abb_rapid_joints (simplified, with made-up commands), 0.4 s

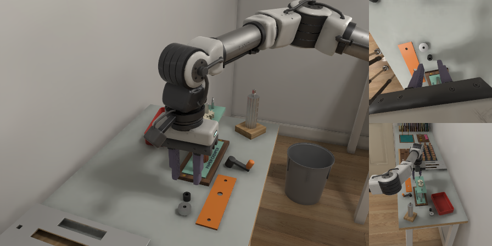R joints 11 103 -93 89 -77 87 -21, 701 312 60, 0 0 -100, 99 16 0, 34. Torso joints 533. Base. Camera 449 726 451, 46 -74 -49, -86 -51 -2
MoveAbsJ [10.9,103.1,-93.0,89.5,-76.8,87.3,-21.4], v10, fine, tool0;
g_MoveTo 34.0;
Set_torso [532.6];
Set_base [0.0,0.0,0.0];

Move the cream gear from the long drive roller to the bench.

MoveAbsJ [18.9,108.5,-85.7,90.0,-71.5,94.0,-32.4], v300, fine, tool0;
g_MoveTo 45.7;
Set_base [0.0,-0.1,0.0];
